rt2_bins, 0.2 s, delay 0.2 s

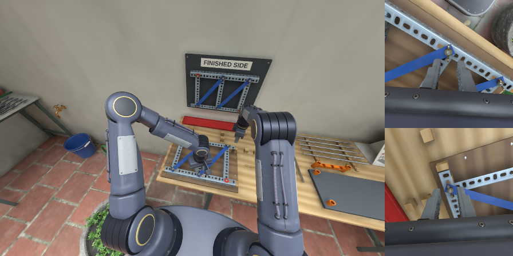R 599 -158 954, 0 0 -100, -98 21 0, 27. L 367 42 928, 0 0 -100, -45 89 0, 27. Base. Camera 52 17 1592, 67 14 -73, 20 -98 0

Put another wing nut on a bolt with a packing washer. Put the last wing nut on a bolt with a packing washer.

0 119 86 128 128 128 177 193 128 129 136 128 128 208 193 128 128 128
